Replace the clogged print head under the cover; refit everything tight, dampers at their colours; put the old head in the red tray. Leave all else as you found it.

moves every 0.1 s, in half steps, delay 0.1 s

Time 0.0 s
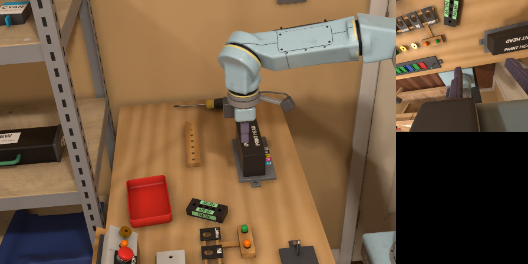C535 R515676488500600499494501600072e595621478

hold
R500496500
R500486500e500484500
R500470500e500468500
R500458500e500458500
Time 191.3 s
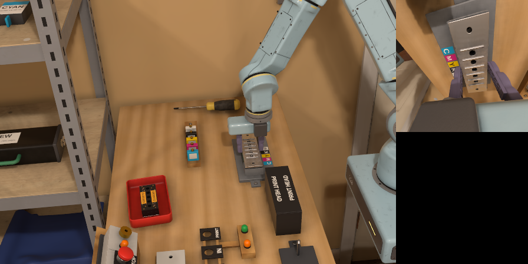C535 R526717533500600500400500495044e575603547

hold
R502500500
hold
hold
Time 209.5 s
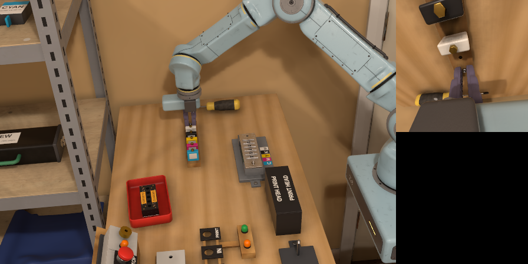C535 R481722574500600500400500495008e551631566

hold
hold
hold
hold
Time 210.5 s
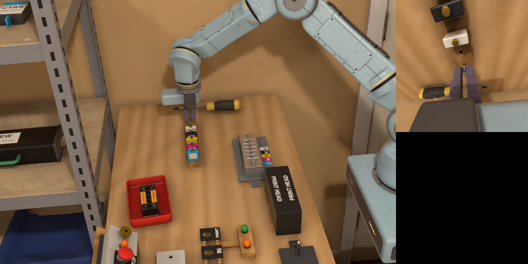C535 R482714573500600500400500494008e555625564

R571476455500480498500e556444491
R587488446500478498500
R589494444498478500500
R589496442498478500500
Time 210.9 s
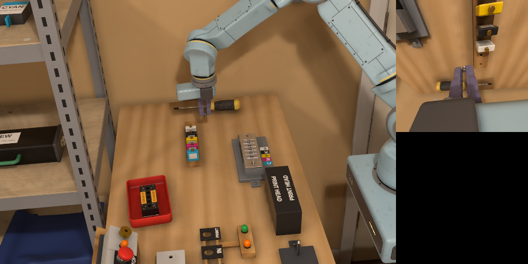C535 R497708564500600500402500481008e568613561

R591498442500478500500
R585500447500478500500
R577504453498480498500
R550512469498488498500
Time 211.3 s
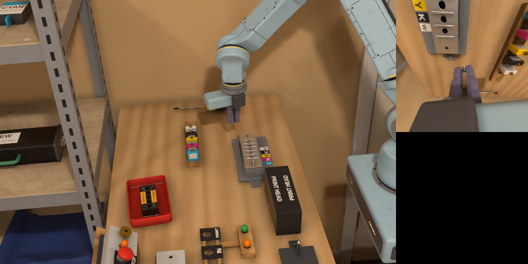C535 R516708552500600500406500465008e579604555

R519520487
hold
R500506500500500500500
hold
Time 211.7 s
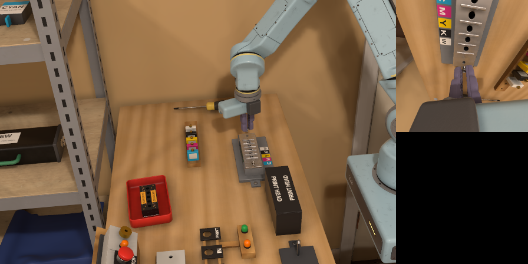C535 R521711549501600500408500462008e579604554

hold
hold
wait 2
R500506500
R500514498
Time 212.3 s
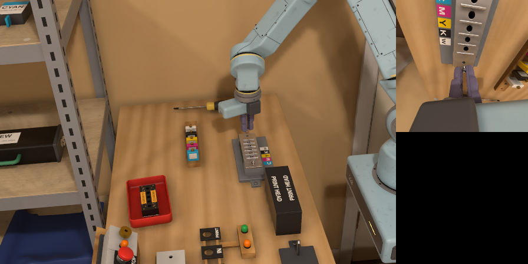C535 R521711549500600500408500462008e578604554

R500516498
R500512498
R502508498
hold
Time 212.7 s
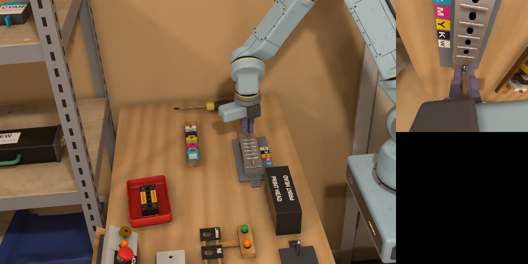C535 R521714549500600500408500462008e577605555

R500504500
R500504500
R500504502
hold
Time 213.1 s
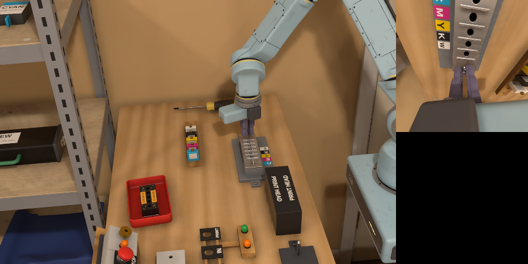C535 R521715549500600500408500462008e576605555

R500500500
hold
hold
R500502500
R498504500
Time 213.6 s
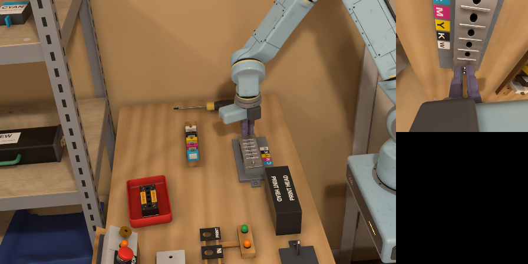C535 R521715549500600500408500462008e576605555

R498506500
R498506500
hold
R498506500500508500500
R498506498500548500500
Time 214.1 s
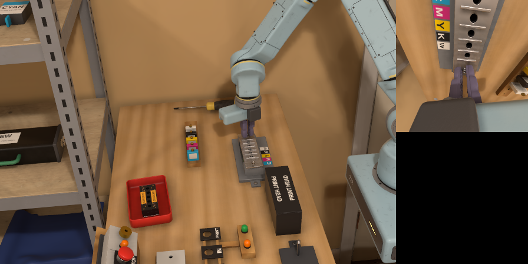C535 R521716549500600500407500462008e575606555

R498504496500592500500
R498504496502614500500
R498504498502620500500
R496502498500618500500
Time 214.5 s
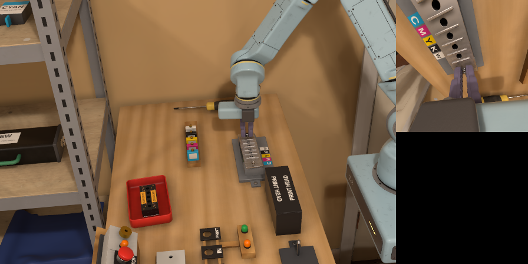C535 R520716548500600500404500528008e573604548

R496502500500618500500
R498502500500620498500
R498502500500620498500
R498502502502620498500
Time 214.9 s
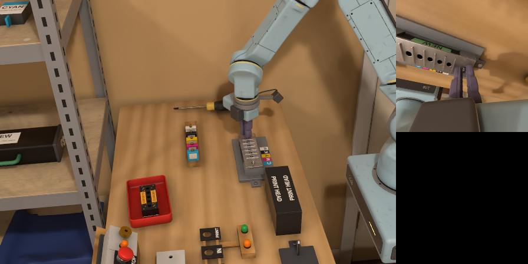C535 R519716548500600499460500592008e571603540

R498502502502620498500
R500502504500620500500e488500473
R500502504500620500500
R502502504500620498500
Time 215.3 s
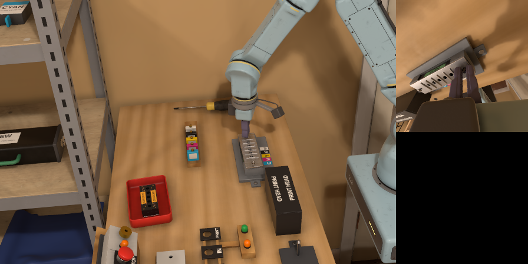C535 R518716548499600500546501589008e568603533

R502502504500620498500
R504502504500618498500
R504502504500618498500
R504502502500618500500
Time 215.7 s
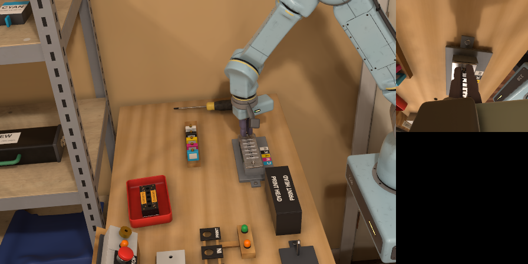C535 R518716549500600500598500519008e565603526

R504502502500618500500e490506469
R506502502500620500500
R506502502502616500500
R506502502502616500500
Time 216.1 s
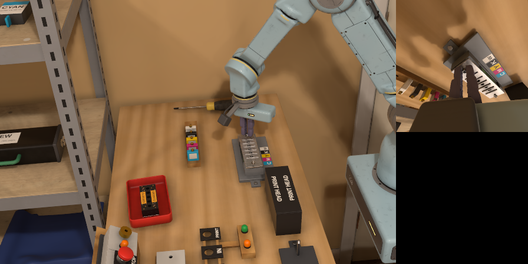C535 R519716550500600500577500437008e563605518

R506500500500620502500
R504500500500618502500
R504500500502608500500e486512461
R502498500502570500500
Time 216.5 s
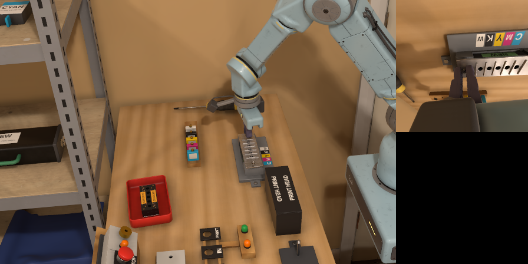C535 R520716550500600499500499400008e560607509

R500496502
hold
hold
R500498502
R500500500500500502510
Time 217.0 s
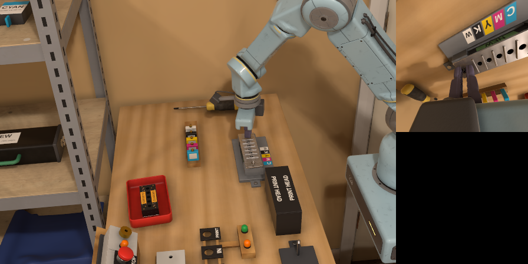C535 R520716549500600500480500402008e559608508

R500500500500500500505
R500500500502498500500
hold
hold
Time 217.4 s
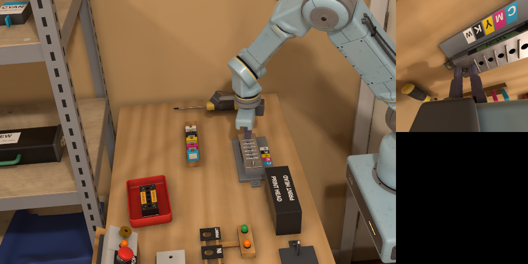C535 R520716550500600500480500402013e559608507

R500498502
R500494504
R500474506
R499454508498492500500
